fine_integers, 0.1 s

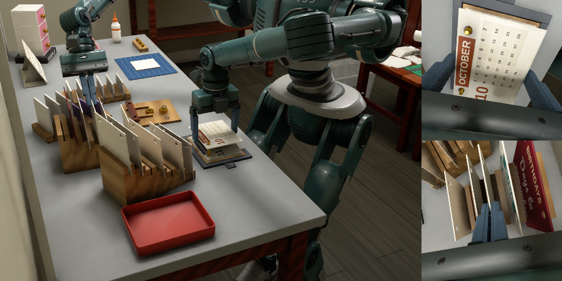R 536 -271 944, 25 51 -82, 89 -45 -1, 2. L 316 -53 849, 0 0 -100, -91 41 0, 99. Base. Camera 1125 682 1464, -63 -59 -51, -68 73 0
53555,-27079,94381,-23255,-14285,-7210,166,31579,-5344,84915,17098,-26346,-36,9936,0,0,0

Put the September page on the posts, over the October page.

53550,-27109,94409,-23251,-14293,-7230,44,31542,-5296,84518,17090,-26336,-22,9343,-21,2,0
